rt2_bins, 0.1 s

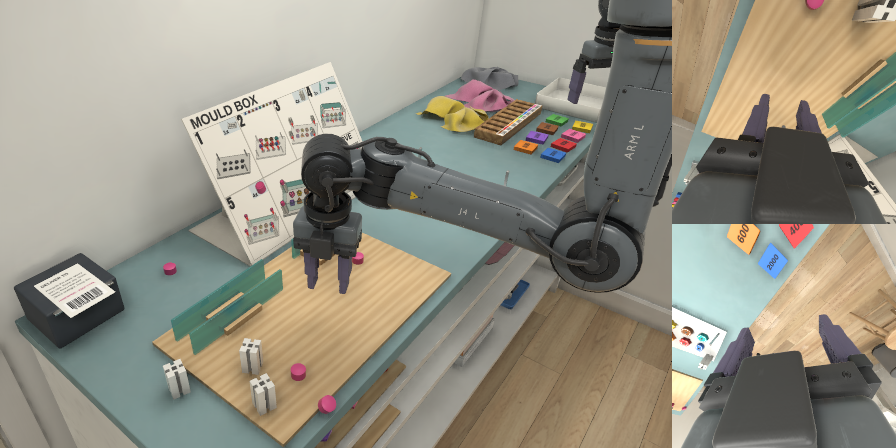R 619 -169 198, 0 0 -100, 0 -100 0, 94. L 213 544 95, 0 -1 -100, 43 90 0, 41. Base. Camera -431 673 655, 81 -18 -57, -21 -98 1

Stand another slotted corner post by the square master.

0 128 128 128 128 128 128 0 116 147 128 127 128 131 145 128 128 128
